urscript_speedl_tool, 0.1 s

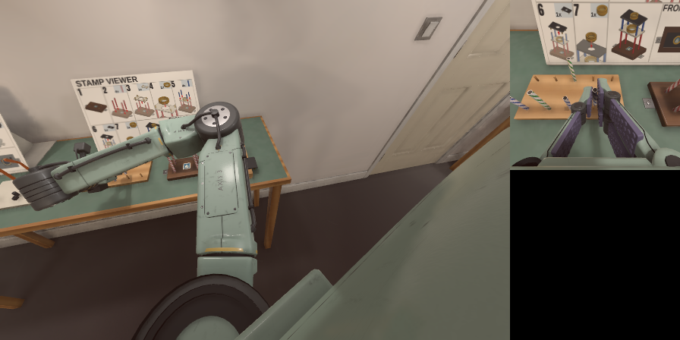R -455 431 409, -17 58 79, 98 0 21, 7. Base. Camera 514, 0 74 68, 100 0 0

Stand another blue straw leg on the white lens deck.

speedl(in_tool([0.129, 0.148, -0.088, 0.00, 0.00, 0.00]), a=5)
rq_move(255)
set_base([0.000, 0.000, 0.00])
